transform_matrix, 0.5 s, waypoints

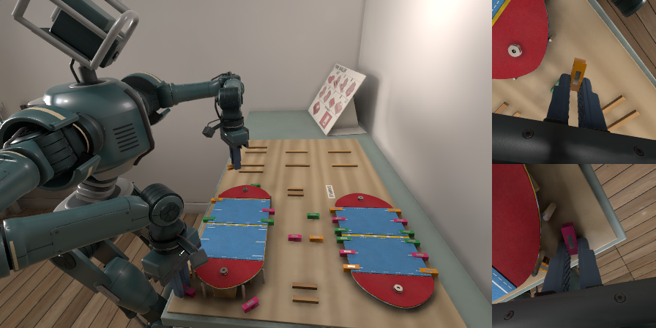R 331 -316 18, 1 0 -100, -34 -94 0, 11. L 384 78 102, 0 0 -100, -55 84 0, 11. Base. Camera 547 -679 494, -15 88 -45, 99 14 -7
right matrix: 0.941 -0.337 0.005 0.331 -0.337 -0.941 -0.001 -0.316 0.005 0.000 -1.000 0.018; gripper: 0.011
left matrix: -0.837 -0.548 0.000 0.384 -0.548 0.837 -0.001 0.078 0.000 -0.001 -1.000 0.102; gripper: 0.011
base: 0.000 0.000 0.000

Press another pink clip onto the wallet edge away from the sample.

right matrix: 0.942 -0.335 0.004 0.330 -0.335 -0.942 -0.002 -0.312 0.005 0.000 -1.000 0.061; gripper: 0.000
left matrix: -0.930 -0.368 0.001 0.438 -0.368 0.930 -0.002 0.025 0.000 -0.002 -1.000 0.105; gripper: 0.000
